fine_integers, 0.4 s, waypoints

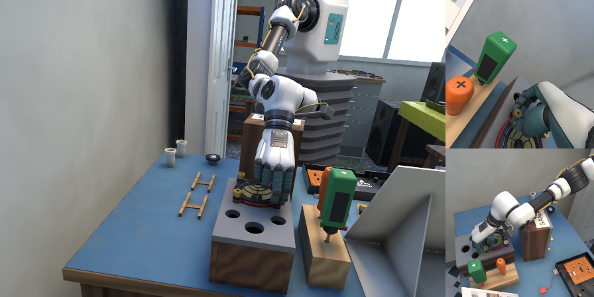R 486 -628 137, 0 0 -100, 75 -66 0, 11, tips 16 33 124, 24 60 126, 6 60 125, -10 40 66, -21 39 60. Base. Camera 878 -1057 456, -76 54 -36, 55 83 7
48619,-62790,13680,28597,12901,5,1141,1576,3347,12430,2419,5961,12566,640,6015,12527,-982,4038,6596,-2126,3870,6013,0,0,0

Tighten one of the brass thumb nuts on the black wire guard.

48547,-62869,13583,29950,9431,-19,0,1687,5102,11803,2209,4890,12223,545,5207,12173,-979,4022,6246,-2038,3870,5689,-7,0,-7
